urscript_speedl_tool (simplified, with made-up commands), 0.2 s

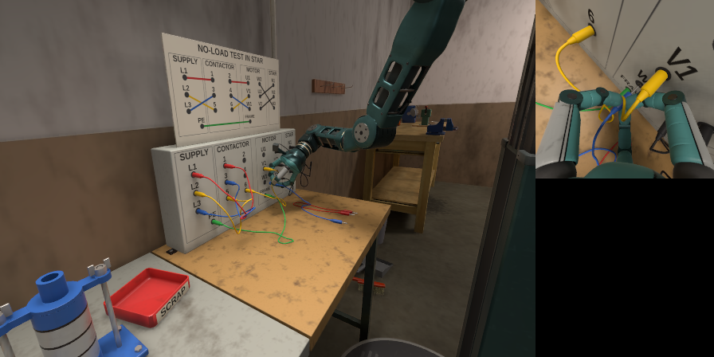R 8 273 895, -66 74 12, 22 4 98, 7, tips 0 -13 137, 7 4 134, -12 7 138. Base. Camera 381, -1 27 96, 100 4 0

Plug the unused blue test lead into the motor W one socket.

speedl(in_tool([0.008, 0.002, 0.007, 0.01, -0.01, 0.00]), a=5)
rq_move(255)
set_thumb([0.000, 0.000, 0.000])
set_index([0.000, 0.000, 0.000])
set_middle([0.000, 0.000, 0.000])
set_base([0.000, 0.000, 0.00])
